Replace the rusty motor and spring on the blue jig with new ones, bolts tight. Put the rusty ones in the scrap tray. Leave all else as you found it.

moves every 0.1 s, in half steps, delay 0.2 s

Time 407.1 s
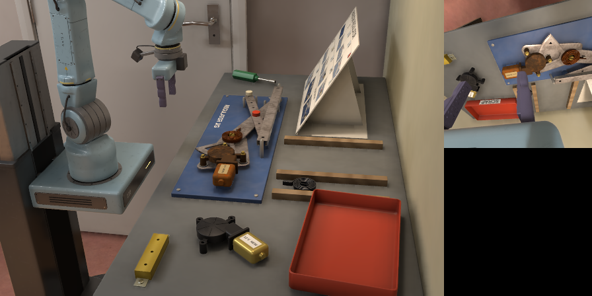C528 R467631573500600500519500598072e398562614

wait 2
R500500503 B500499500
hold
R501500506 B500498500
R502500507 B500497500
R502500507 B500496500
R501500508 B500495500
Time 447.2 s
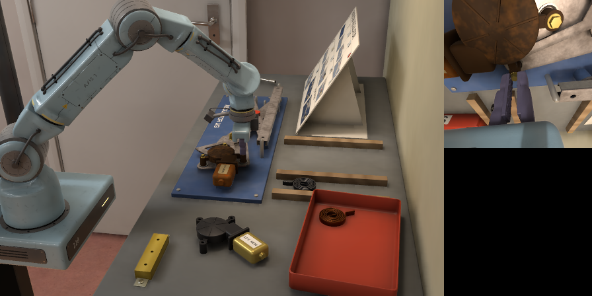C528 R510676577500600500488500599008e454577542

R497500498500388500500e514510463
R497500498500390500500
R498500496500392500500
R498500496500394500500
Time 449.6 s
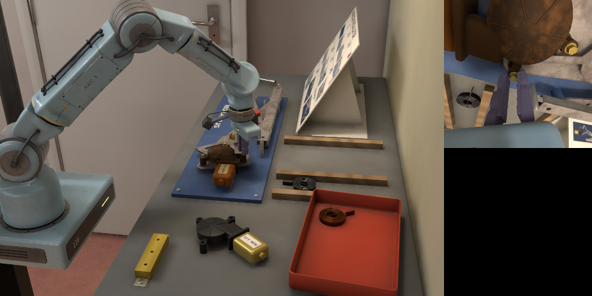C528 R510676578500600500470500596012e454577541

R506500499500614500500
R505500497500614500500e492500527
R501500496500586500500
R500500497500550500488
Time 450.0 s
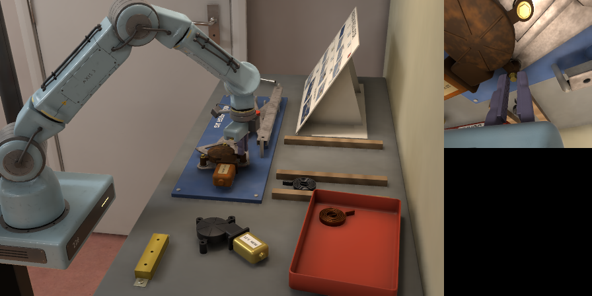C528 R511676578500600500554500584012e452576550

R500500500500522500500
hold
hold
R500502500500496500500
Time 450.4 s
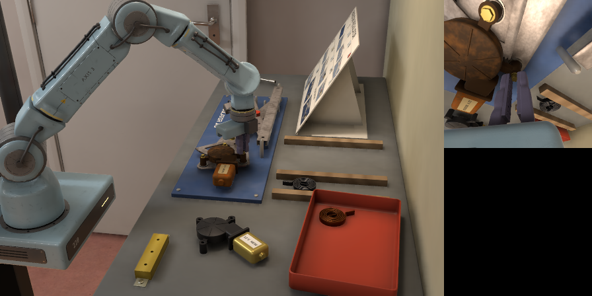C528 R511676577500600500579500561008e450576552

R500502500500462500500
R499502502500416500500
R499500502500390500500
R497500500500382500500
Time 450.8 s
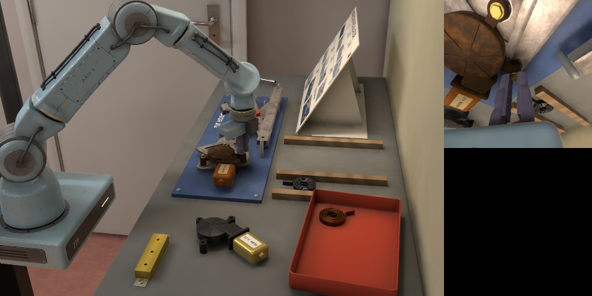C528 R511676577500600500566500576008e451576551

R497500500500384500500
R497500500500384500500
R498500499500388500500
R498500499500388500500
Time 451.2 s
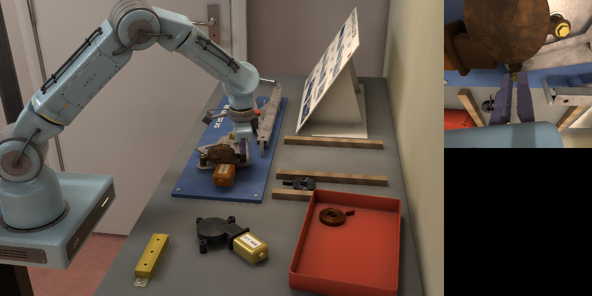C528 R510675577500600500473500596008e454576542

R500500497500386500500
R500500497500388500500
R500500497498390499500
R501500498498390499500e514516465
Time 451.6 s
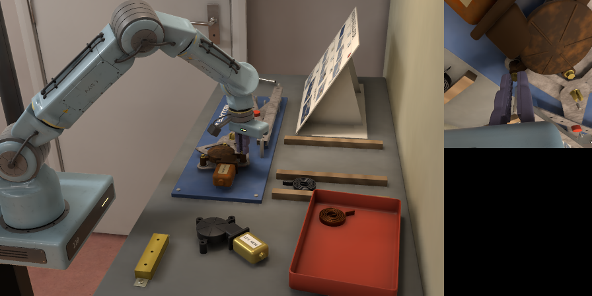C528 R509675577500600501410500543008e456578535

R501500498498392499500
R502500497500396500500
R501500498500400500500
R501500498498436499500
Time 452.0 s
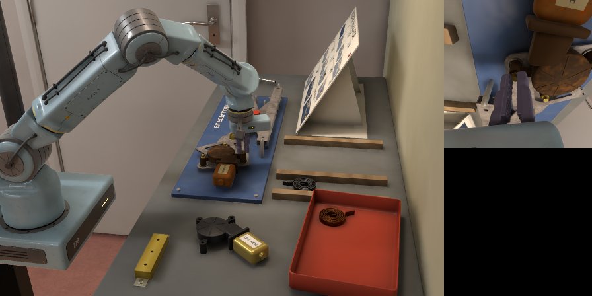C528 R509675576500600500404500473008e458581529

R502500501498478499510
R500500500500496500504
R499500502500504500500
R499502502500540500500
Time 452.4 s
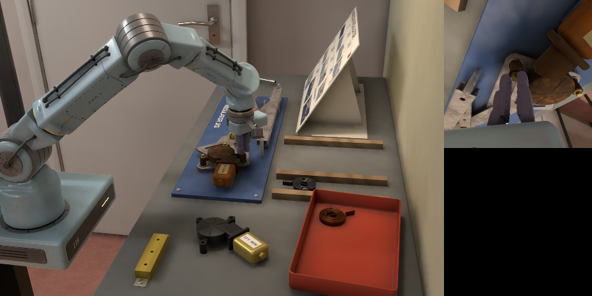C528 R510675576500600500421500438013e459582526

R498500503500582500500
R496500505500604500500
R498500506500608500500
R501500506500608500500
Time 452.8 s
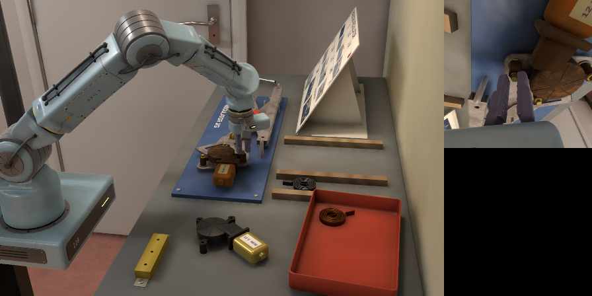C528 R509675576500600501403500475012e459581528

R502500504500608500500e491490528
R502500504500610500500
R503500505500612500500
R503498505500616500500
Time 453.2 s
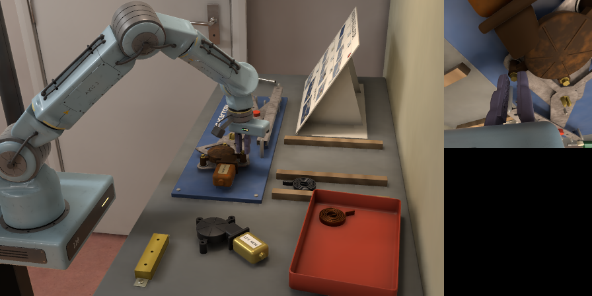C528 R509676577500600501422500563012e455578537

R505498504500616500500
R507500501500614500500
R506502499500614500500
R504500498502614501500
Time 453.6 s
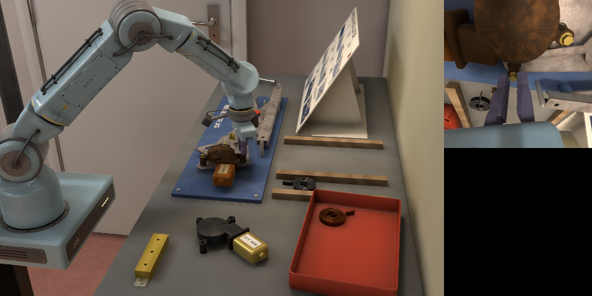C528 R510675578500600500498500600012e453576545

R504500498502614501500e492498527
R504500495500594500500
R501500496500558500500
R498500499500526500488
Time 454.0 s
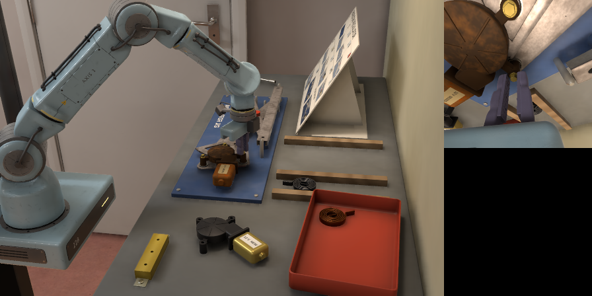C528 R511676577500600500566500575012e451576550

hold
hold
hold
hold
